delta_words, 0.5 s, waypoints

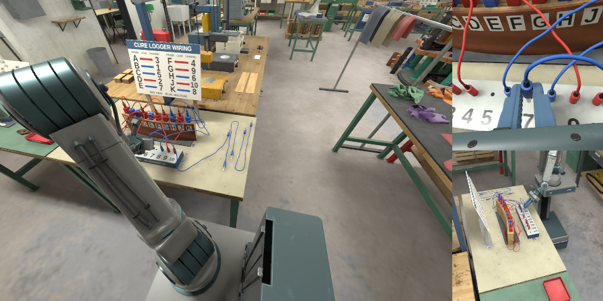R -366 548 568, -1 64 77, 100 7 -4, 12. Base. Head -77 47. Camera 680, 0 73 68, 100 0 0

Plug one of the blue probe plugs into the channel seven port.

R right 1 down 23 away 17 tipnear 1 ccw 4 tipright 4 close 12 B500500500
